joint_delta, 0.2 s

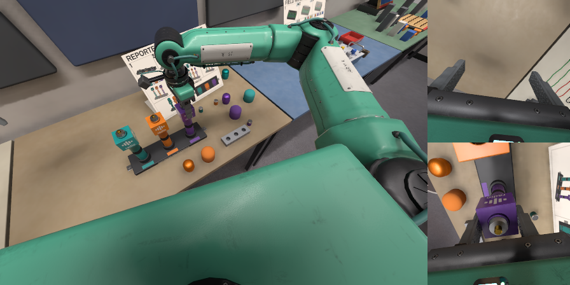R joints 92 24 -87 108 -88 93 -22, 503 -28 175, 0 0 -100, 96 28 0, 53. L joints 98 80 -74 114 -79 112 -107, 448 460 297, -1 0 -100, -60 80 1, 110. Torso joints 594. Base. Camera 118 -18 568, 48 -15 -86, -30 -95 0

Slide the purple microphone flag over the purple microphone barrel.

R501499500500499501501490 B500500500
